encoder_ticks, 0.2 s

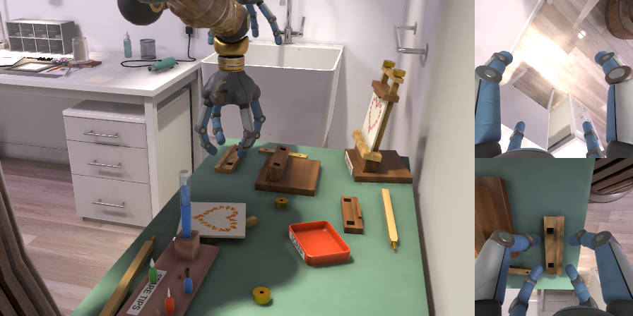R joints -24 49 -82 60 50 -76 -41, 443 330 865, 0 0 -100, -59 81 0, 76, tips 0 -48 179, 48 0 179, 0 48 179, -48 0 179. L joints 53 26 7 90 0 -111 16, 435 782 1035, 8 4 -100, -26 -96 -6, 195, tips 0 110 179, 110 0 179, 0 -110 179, -110 0 179. Torso joints 585. Camera 555 -733 1283, -8 92 -39, 100 9 1
1778,2607,1114,2728,2619,1187,1586,76,0,-48,179,48,0,179,0,48,179,-48,0,179,2651,2340,2124,3077,2044,781,2225,195,0,110,179,110,0,179,0,-110,179,-110,0,179,585

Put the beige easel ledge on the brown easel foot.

1765,2602,1119,2700,2619,1203,1576,76,0,-48,179,48,0,179,0,48,179,-48,0,179,2651,2340,2124,3077,2044,781,2225,195,0,110,179,110,0,179,0,-110,179,-110,0,179,585
